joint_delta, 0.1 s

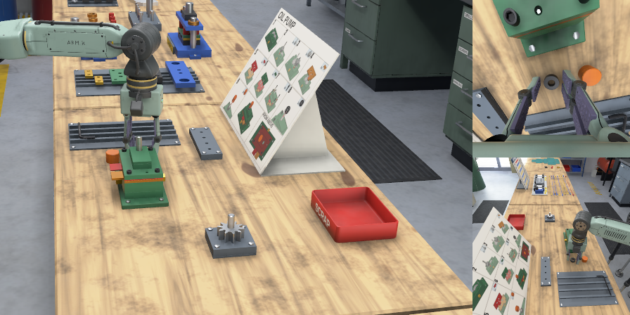R joints -73 108 83 100 -109 -93 -99, 692 168 20, 0 0 -100, -94 35 0, 39. Torso joints 561. Base. Camera 388 -1304 668, 31 86 -40, 95 -32 4

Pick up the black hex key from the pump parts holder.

R500500500499500500500502 B500500500
